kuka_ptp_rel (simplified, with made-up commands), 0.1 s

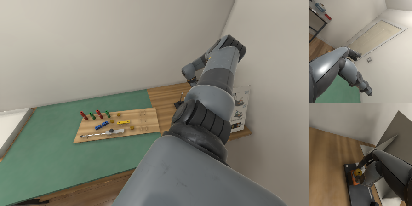R joints 24 107 -88 62 -67 73 -50, 152 -739 915, 0 2 -100, -100 -9 -1, 9, tips 16 28 123, 25 63 125, 6 44 64, -13 42 57. L joints -47 80 69 136 -122 33 -39, 486 277 1347, 75 -67 -2, -66 -74 11, 96, tips 17 13 122, 29 -106 123, 6 -107 125, -18 -107 121. Torso joints 724. Base. Head -57 48. Camera 93 -66 1477, 37 -56 -74, -83 -55 0

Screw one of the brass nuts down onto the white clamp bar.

R: PTP_REL {A1 0.06, A2 0.15, A3 0.07, A4 0.52, A5 -0.49, A6 -0.36, A7 0.87}
R: GRIP(0.0)
R: SET_thumb({thumb_x -1.2, thumb_y -5.2, thumb_z 1.6})
R: SET_index({index_x 0.5, index_y 5.2, index_z 2.0})
